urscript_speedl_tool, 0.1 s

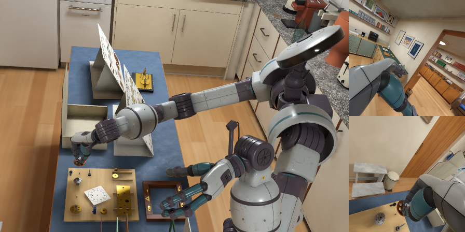R -218 1289 1398, -4 100 4, -79 -6 61, 0, tips 21 43 153, 25 70 155, 9 56 78. L 107 787 776, -90 44 3, 9 11 99, 119, tips 21 14 152, 30 -130 154, 6 -130 154. Base. Camera 1396, 9 58 81, 99 -15 0

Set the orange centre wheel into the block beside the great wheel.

speedl(in_tool([-0.002, 0.009, -0.135, 0.00, 0.00, 0.00]), a=5) # right
rq_move(255) # right
set_thumb([0.000, 0.000, 0.000]) # right
set_index([0.000, 0.000, 0.000]) # right
set_middle([0.000, 0.000, 0.000]) # right
speedl(in_tool([0.000, 0.000, 0.000, 0.00, 0.00, 0.00]), a=5) # left
rq_move(0) # left
set_thumb([0.000, 0.000, 0.000]) # left
set_index([0.000, 0.000, 0.000]) # left
set_middle([0.000, 0.000, 0.000]) # left
set_base([0.000, 0.000, 0.00])
